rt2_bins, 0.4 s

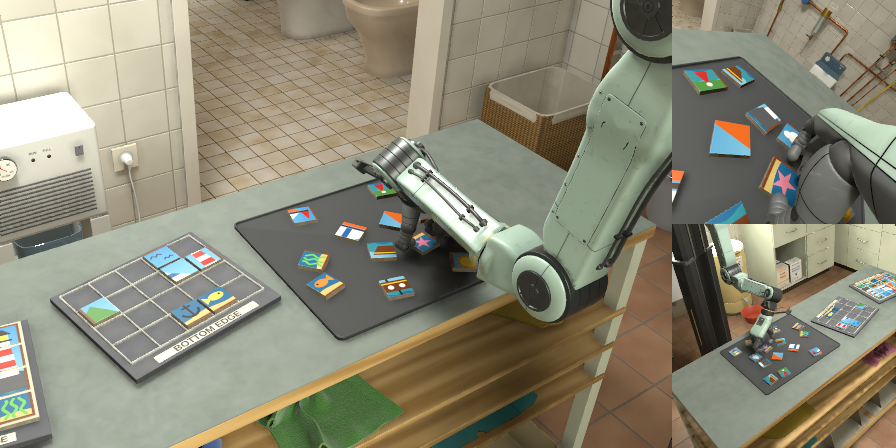R 449 -290 12, 5 -1 -100, -27 -96 0, 30, tips 22 23 129, 22 90 131, 8 53 90, -13 48 79. Base. Camera -22 860 891, 41 -71 -57, -85 -52 4

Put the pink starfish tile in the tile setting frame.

0 129 128 125 128 128 128 190 128 129 128 128 127 128 128 128 128 128 128 128 128 128 128
